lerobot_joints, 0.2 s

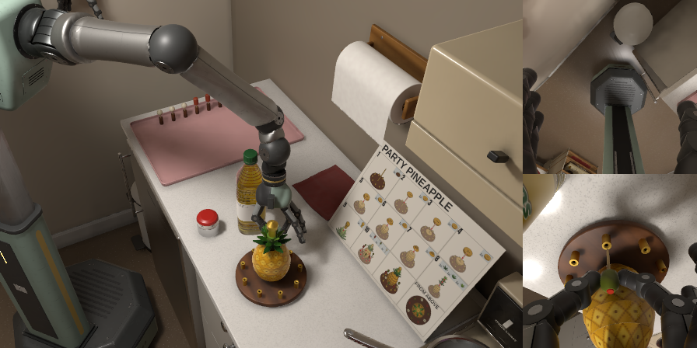R joints 36 109 -98 78 -45 16 145, 35 -798 99, -25 -9 -96, 21 -98 4, 13, tips 0 -16 145, 23 78 144, 0 14 146, -23 79 145. L joints 123 19 -125 92 -66 30 -110, 570 125 308, 0 0 -100, 0 -100 0, 126, tips 0 76 145, 23 -74 147, 0 -74 147, -23 -74 147. Torso joints 920. Base. Camera -794 -1083 1113, 68 26 -68, 36 -93 0
{"right_j1.pos": 36.2, "right_j2.pos": 109.4, "right_j3.pos": -97.8, "right_j4.pos": 77.5, "right_j5.pos": -44.6, "right_j6.pos": 16.0, "right_j7.pos": 145.1, "right_grip.pos": 10, "right_thumb_x.pos": 0.0, "right_thumb_y.pos": -16.5, "right_thumb_z.pos": 144.5, "right_index_x.pos": 23.0, "right_index_y.pos": 78.2, "right_index_z.pos": 144.5, "right_middle_x.pos": 0.0, "right_middle_y.pos": 14.0, "right_middle_z.pos": 146.4, "right_ring_x.pos": -23.0, "right_ring_y.pos": 78.8, "right_ring_z.pos": 145.1, "left_j1.pos": 122.7, "left_j2.pos": 19.1, "left_j3.pos": -124.7, "left_j4.pos": 91.9, "left_j5.pos": -66.2, "left_j6.pos": 29.9, "left_j7.pos": -110.3, "left_grip.pos": 100, "left_thumb_x.pos": 0.0, "left_thumb_y.pos": 75.7, "left_thumb_z.pos": 144.9, "left_index_x.pos": 23.0, "left_index_y.pos": -74.1, "left_index_z.pos": 146.5, "left_middle_x.pos": 0.0, "left_middle_y.pos": -74.1, "left_middle_z.pos": 146.5, "left_ring_x.pos": -23.0, "left_ring_y.pos": -74.1, "left_ring_z.pos": 146.5, "t1.pos": 920.2, "forward.pos": 0.0, "left.pos": 0.0, "turn_left.pos": 0.0}

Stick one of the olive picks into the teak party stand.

{"right_j1.pos": 36.3, "right_j2.pos": 109.2, "right_j3.pos": -98.0, "right_j4.pos": 77.5, "right_j5.pos": -44.4, "right_j6.pos": 15.9, "right_j7.pos": 145.3, "right_grip.pos": 0, "right_thumb_x.pos": 0.0, "right_thumb_y.pos": -8.9, "right_thumb_z.pos": 141.8, "right_index_x.pos": 23.0, "right_index_y.pos": 78.3, "right_index_z.pos": 144.4, "right_middle_x.pos": 0.0, "right_middle_y.pos": 2.7, "right_middle_z.pos": 142.0, "right_ring_x.pos": -23.0, "right_ring_y.pos": 79.1, "right_ring_z.pos": 144.9, "left_j1.pos": 122.7, "left_j2.pos": 19.1, "left_j3.pos": -124.7, "left_j4.pos": 91.9, "left_j5.pos": -66.2, "left_j6.pos": 29.9, "left_j7.pos": -110.3, "left_grip.pos": 100, "left_thumb_x.pos": 0.0, "left_thumb_y.pos": 75.8, "left_thumb_z.pos": 144.9, "left_index_x.pos": 23.0, "left_index_y.pos": -74.1, "left_index_z.pos": 146.5, "left_middle_x.pos": 0.0, "left_middle_y.pos": -74.1, "left_middle_z.pos": 146.5, "left_ring_x.pos": -23.0, "left_ring_y.pos": -74.1, "left_ring_z.pos": 146.5, "t1.pos": 920.2, "forward.pos": 0.0, "left.pos": 0.0, "turn_left.pos": 0.0}
